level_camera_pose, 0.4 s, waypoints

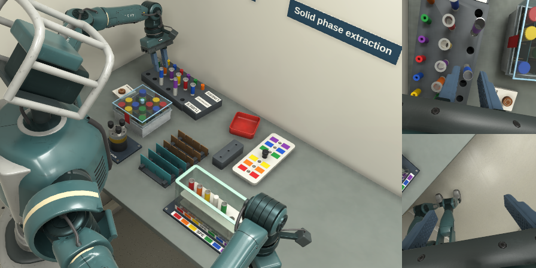R 155 912 552, 0 100 0, 32 0 -95, 110. L -86 1075 1507, 18 96 -19, -74 0 -68, 30. Base. Camera 1188, 4 68 73, 100 -6 0
R539728388500600500532500405110 L478769627518596481426500432030 B500500500

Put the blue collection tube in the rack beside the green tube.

L479773627518596481426500432030
